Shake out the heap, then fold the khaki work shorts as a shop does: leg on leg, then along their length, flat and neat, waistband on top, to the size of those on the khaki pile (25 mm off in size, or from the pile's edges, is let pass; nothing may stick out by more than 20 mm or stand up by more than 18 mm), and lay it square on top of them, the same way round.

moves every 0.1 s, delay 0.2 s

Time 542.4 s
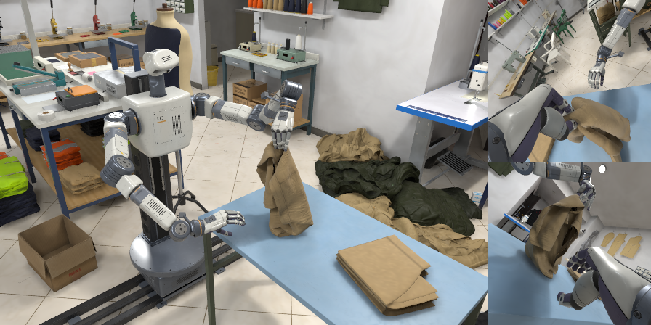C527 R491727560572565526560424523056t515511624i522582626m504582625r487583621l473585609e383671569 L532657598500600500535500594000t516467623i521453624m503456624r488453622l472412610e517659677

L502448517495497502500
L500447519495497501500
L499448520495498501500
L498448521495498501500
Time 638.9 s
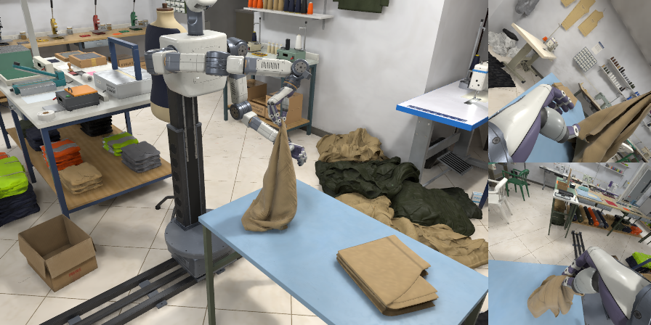C527 R535639608510595470405500468000t516540626i523553627m504548625r487547622l472549610e474589640 L557702655467502406406507533032t515477624i521430626m504429625r488429622l472427610e495683767

L497513475500510491500t500502500i500499500m500501500
L496512475500510491500
L494512474500510491500
L493511475501510491500
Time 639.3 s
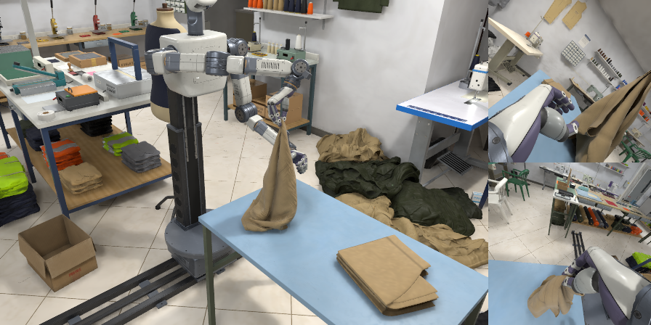C527 R535639608510595470405500468000t516540626i523553627m504548625r487547622l472549610e474589640 L556707647457505410412517544024t516471623i521433625m504431625r488430622l472428610e502682755

L492510475500510491500
L491509476500510491500
L490508475500509492500
L488507476500509493500
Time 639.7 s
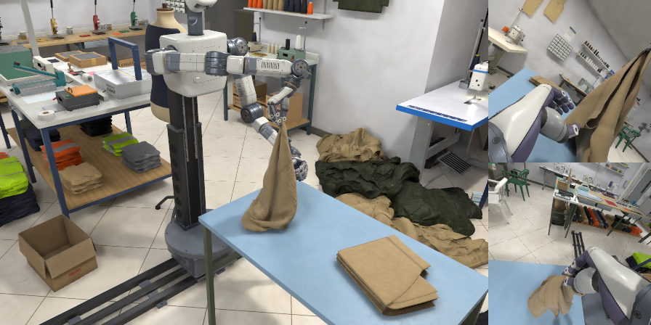C527 R535639608510595470405500468000t516540626i523553627m504548625r487547622l472549610e474589640 L553712637445511417422528556030t515476624i521431625m504431625r488430622l472428610e510679744

L488505479499508495500
L488504482499507496500
L490503486500505497500
L493502490500503497500
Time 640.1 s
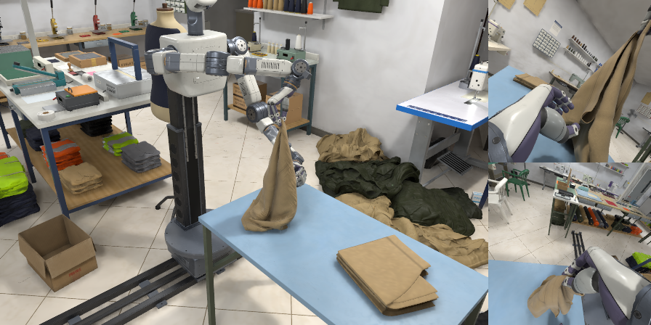C527 R535639607510595470405500468000t516540626i523553627m504548625r487547622l472549610e474589640 L548714628437516424431535564030t515476624i521431625m504431625r488430622l472428610e518673731

hold
hold
L500500500
hold
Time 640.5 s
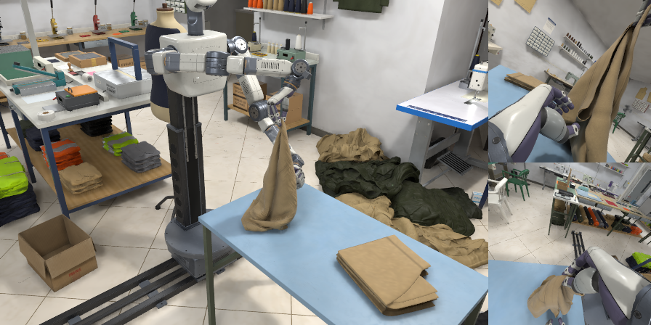C527 R535639607510595470405500468000t516540626i523553627m504548625r487547622l472549610e474589640 L546715625435517426435537566030t515476624i521431625m504431625r488430622l472428610e521669724

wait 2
L499500499
L498500498
L497500496
L497500494
L496500493
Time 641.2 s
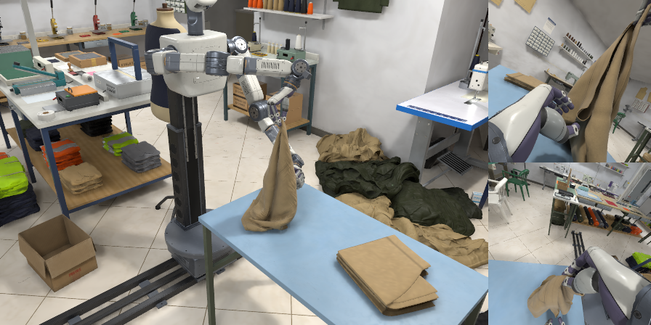C527 R535639608510595470405500468000t516540626i523553627m504548625r487547622l472549610e474589640 L545715624435517426435537566030t515476624i521431625m504431625r488430622l472428610e521669724

L495499492
L495500492
L494500491
L494500491
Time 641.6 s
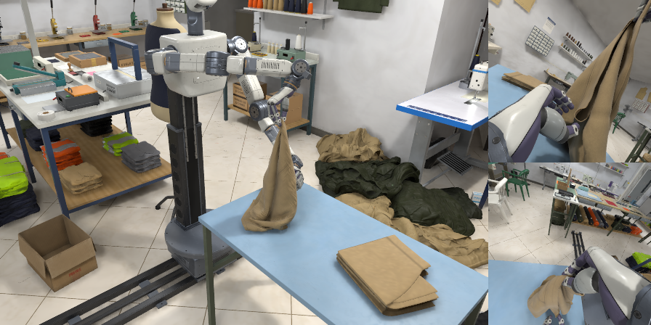C527 R535639607510595470405500468000t516540626i523553627m504548625r487547622l472549610e474589640 L544715622435517426435537566030t515476624i521431625m504431625r488430622l472428610e521667721

L494499492
L495498493
L494496495
L495494497e491512512
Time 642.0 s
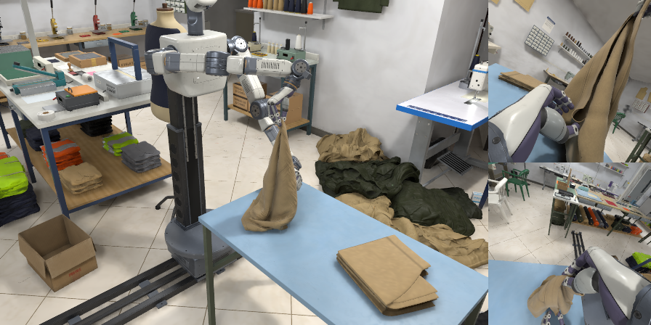C527 R535639607510595470405500468000t516540626i523553627m504548625r487547622l472549610e474589640 L542715619435517426435537566030t515476624i521431625m504431625r488430622l472428610e522664717

L496494499e492513515
L499494500e496508511
L499496500e495507507
L499497500e497504504
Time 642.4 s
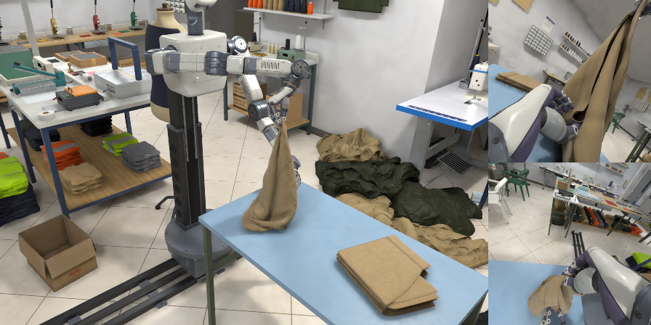C527 R535639608510595470405500468000t516540626i523553627m504548625r487547622l472549610e474589640 L540713617435518426435537566030t515476624i521431625m504431625r488430622l472428610e519667720

Le499502501
hold
hold
hold
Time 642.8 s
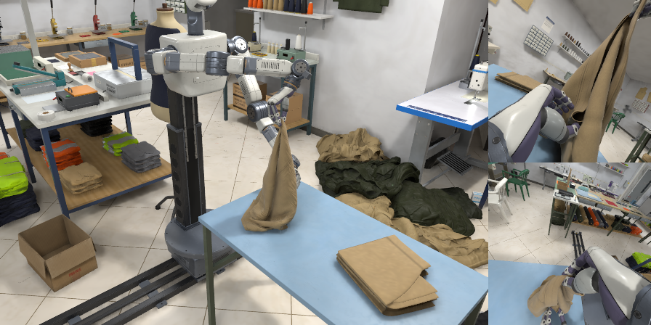C527 R535639607510595470405500468000t516540626i523553627m504548625r487547622l472549610e474589640 L540712617435517426435537566030t515476624i521431625m504431625r488430622l472428610e518669722

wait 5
L498499499t500496500i500504500m500505500r500506500l500505500
L497498499
L495498499i500504500m500505500r500506499l500505500
L496498499t500497500i500504500m500505500r500506499l500506500
L496499499t500497500i500504500m500505500r500506500l500506500
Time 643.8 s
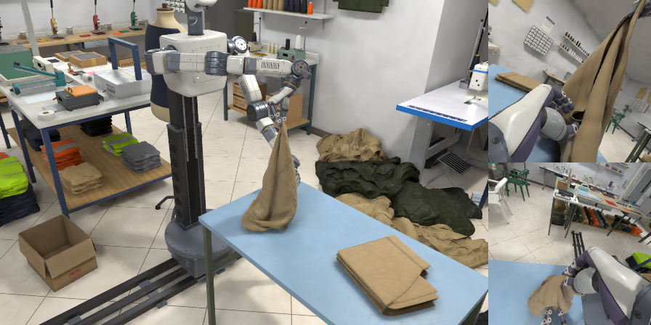C527 R535639608510595470405500468000t516540626i523553627m504548625r487547622l472549610e474589640 L539712617435518426435537566024t515473624i521434625m504434625r488434622l472431610e517669722

L498499499i500504500m500505500l500506500
Lt500497500i500505500m500505500r500505500l500506500
Lt500497500i500505500m500505500r500505500l501506500
Lt500496500i500505500m500505500r500505500l501506500
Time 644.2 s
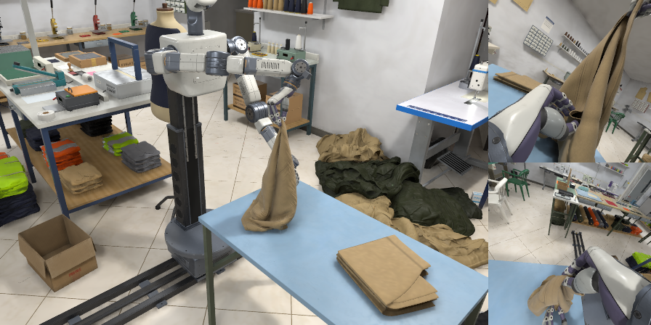C527 R535639608510595470405500468000t516540626i523553627m504548625r487547622l472549610e474589640 L538711617435518426435537566016t515470624i521438625m504440625r488441622l472438610e516670723

Lt500496500i500505500m500506500r500505500l500506500
Lt500496500i500505500m500506500r500505500l500506500
Lt500496500i500505500m500506499r500506500l500505499
Lt500495500i500506499m500506499r500505500
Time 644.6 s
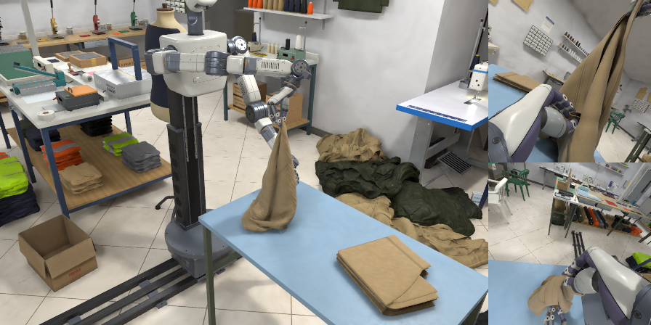C527 R535639608510595470405500468000t516540626i523553627m504548625r487547622l472549610e474589640 L538711616435518426435537566007t515467624i521444625m504446626r488446622l472446610e516670723

Lt500495500i500506499
Lt500493500
Lt500489497i500506498
Lt502474490i499513494m501508496
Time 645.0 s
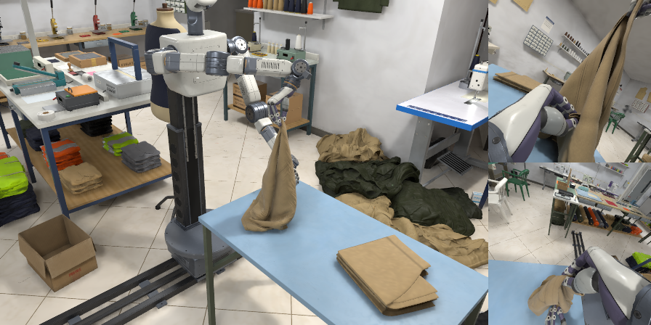C527 R535639608510595470405500468000t516540626i523553627m504548625r487547622l472549610e474589640 L538711616435517426435537566001t515465625i521449626m504451626r487453622l472451609e516670723

Lt504463482i497520491m501512494
Lt504461480i497521490m501513493
hold
L499500500i496521490
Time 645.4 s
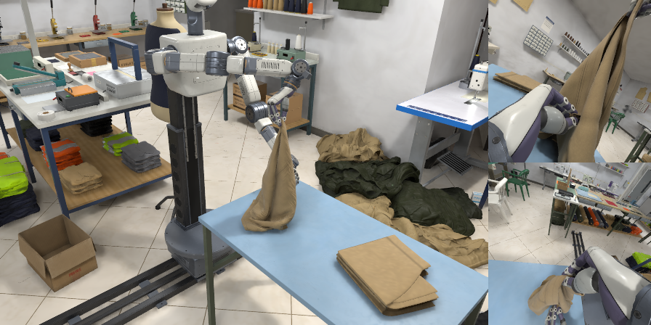C527 R535639608510595470405500468000t516540626i523553627m504548625r487547622l472549610e474589640 L538711616435517426435537566000t516463625i523449626m505450626r487453622l472451609e516670723

Lt504463481
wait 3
L501500500
R499500499500498501500 L503499502
R497500499499496501500 L506497505501500499500
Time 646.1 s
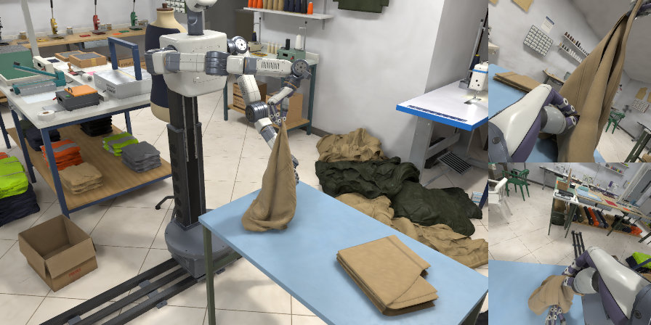C527 R535639608510595470405500468000t516540626i523553627m504548625r487547622l472549610e474589640 L538711616435518426435537566000t516462625i522449626m506451627r487453622l472451609e516670723

R494499498499493501500 L509495509502500498500
R492499498498491502500 L511493512503499497500
R489499497498488502500 L515490515503498496500e505511528
R488499496498486503500e480498477 L517488516503498496500
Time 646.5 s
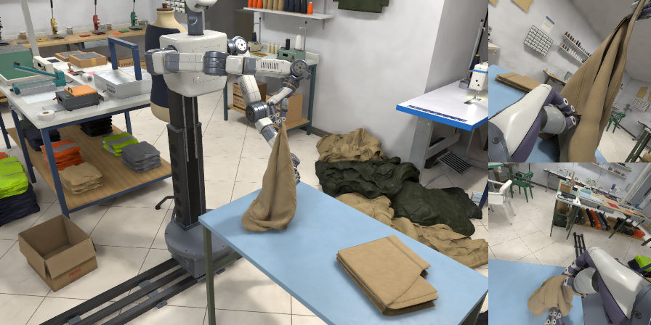C527 R534639607510595470407499464000t516540626i523553627m504548625r487547622l472549610e472589638 L540710618435519426435537567000t516462625i522449626m506451627r487453622l472451609e516671726

R488497496498485503500 L518487517503498496500
R489498496498485503500 L516486516504498496500
R489497496497485503500 L515485515504498496500
R488497497497485503500 L514484515504499496500
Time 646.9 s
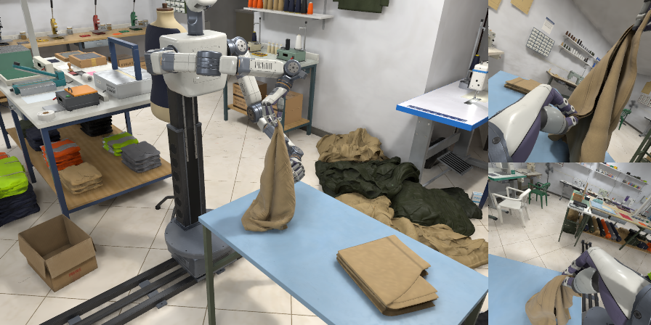C527 R530639606512594469414494448000t516540626i523553627m504548625r487547622l472549610e465587629 L546707624438526426435537567000t516462625i522449626m506451627r487453622l472451609e518675737

R488497497497485503500 L513483514504499496500
R489497497498485503500 L512482513504498496500
R489497496498484503500 L510481511504498496500
R490497497498484503500 L509482511504498496500
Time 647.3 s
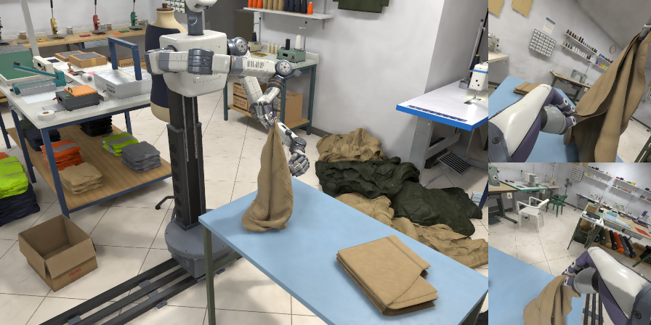C527 R526638604515594469427489433000t516540626i523553627m504548625r487547622l472549610e458583623 L551701629441533426436537568000t516462625i522449626m506451627r487453622l472451609e522675747

R490496497497485503500 L509480511504498495500
R490496498497485503500 L509479511504498495500e524489525
R490495497497485503500 L509477511504498495500e528485525
R490495497497485503500 L508476511504499496500e529482523
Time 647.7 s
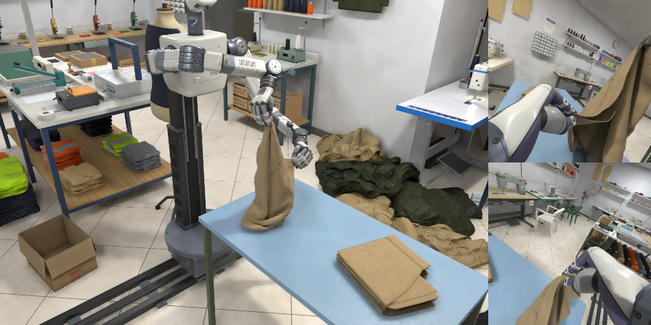C527 R522637603517594469441485421000t516540626i523553627m504548625r487547622l472549610e450580618 L555695633445539427436537568000t516462625i522449626m506450627r487453622l472451609e528674756

R490494497498485503500 L507475510504499496500e530479522
R490494497498484503500 L507474509505498496500e532474521
R490493497498484503500 L506474509505498495500e535469520
R491493497497484502500 L505473509505498495500
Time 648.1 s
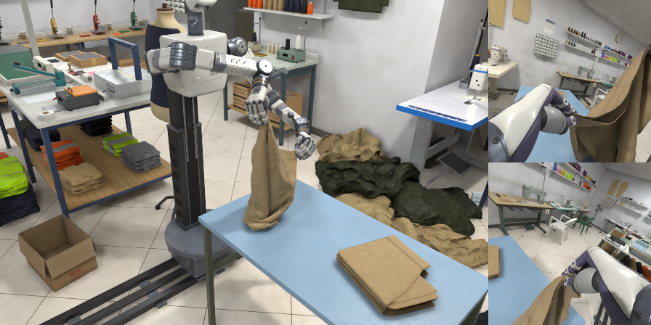C527 R518635602520593469460479411000t516540626i523553627m504548625r487547622l472549610e443576615 L558686638449547428437537568000t516462625i522449626m506450627r487453622l472451609e538668765

R491493498497485502500 L504473509504498496500
R491493498497485503500 L504471509504498496500
R491492498497485503500 L502471507504499496500
R490492498498485503500 L502470506505498496500
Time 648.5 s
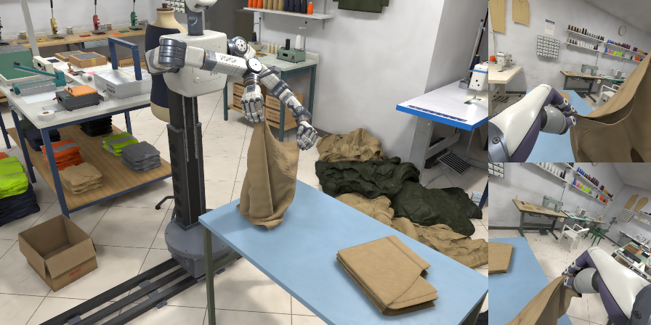C527 R515633601523593471481475405000t516540626i523553627m504548625r487547622l472549610e434573612 L561676641455555430437537569000t516462625i522449626m506450627r487453622l472451609e552655772

R490492498498485503500 L501469506505498496500
R490492498497484503500 L501468505505497495500
R490491499497484503500 L500467505505497494500
R490490499497485502500 L499465504506497494500
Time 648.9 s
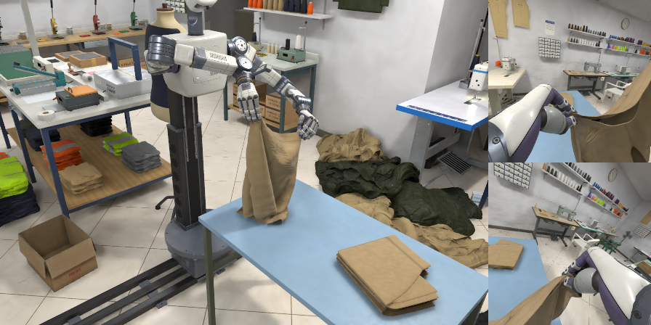C527 R512630600524593472498472404000t516540626i523553627m504548625r487547622l472549610e425570609 L562667643459561432438536570000t516462625i522449626m506450627r487453622l472451609e554652775

R490489498498485503500 L498462505506497493500
R490489498498485503500 L497460505506497493500
R490487499498485503500 L497459505506498493500
R490487500497485502500 L497458504507498493500
